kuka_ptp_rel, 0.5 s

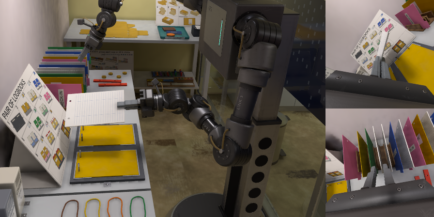R joints 110 34 -123 105 -55 -22 -18, 640 -275 1068, 56 -5 -83, -8 -100 0, 20. L joints 12 21 -67 126 67 -32 -76, 502 121 1020, 99 -13 -10, -15 -41 -90, 2. Torso joints 826. Base. Camera 613 1293 1616, -20 -87 -46, -98 20 5

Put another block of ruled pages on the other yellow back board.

R: PTP_REL {A1 -2.04, A2 0.00, A3 -0.79, A4 -0.56, A5 2.24, A6 -1.92, A7 -0.89}
L: PTP_REL {A1 -4.68, A2 15.48, A3 -1.86, A4 -4.51, A5 -1.67, A6 9.54, A7 1.22}
L: GRIP(0.0)
